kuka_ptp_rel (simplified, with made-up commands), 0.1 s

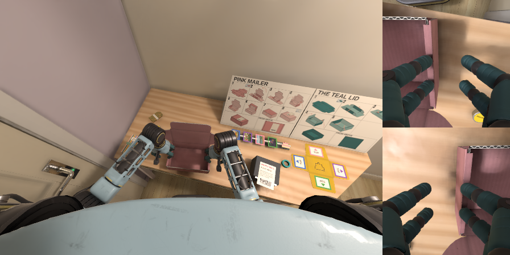R joints -12 -5 -16 104 -7 -93 -70, 336 -119 83, 1 3 -100, 10 99 3, 34, tips 18 -26 132, 19 25 130, -19 25 130, -19 -26 131. L joints 2 17 -32 100 17 -91 -62, 363 138 81, 1 -2 -100, 10 99 -2, 34, tips 19 26 131, 19 -25 130, -19 -24 130, -19 26 131. Torso joints 872. Base. Head 0 60. Camera 113 0 776, 50 0 -86, 0 -100 0

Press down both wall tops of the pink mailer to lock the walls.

R: PTP_REL {A1 0.01, A2 0.01, A3 0.01, A4 0.15, A5 0.01, A6 -0.16, A7 -0.03}
R: GRIP(39.1)
R: SET_thumb({thumb_x 0.0, thumb_y -2.5, thumb_z -0.5})
R: SET_index({index_x 0.0, index_y 3.3, index_z 1.0})
R: SET_middle({middle_x 0.0, middle_y 3.6, middle_z 0.5})
R: SET_ring({ring_x 0.0, ring_y -2.9, ring_z -0.1})
L: PTP_REL {A1 -0.01, A2 0.02, A3 0.02, A4 0.18, A5 0.02, A6 -0.17, A7 0.03}
L: GRIP(39.1)
L: SET_thumb({thumb_x 0.0, thumb_y 2.9, thumb_z -0.1})
L: SET_index({index_x 0.0, index_y -3.8, index_z 1.1})
L: SET_middle({middle_x 0.0, middle_y -2.8, middle_z 0.4})
L: SET_ring({ring_x 0.0, ring_y 2.6, ring_z 0.0})
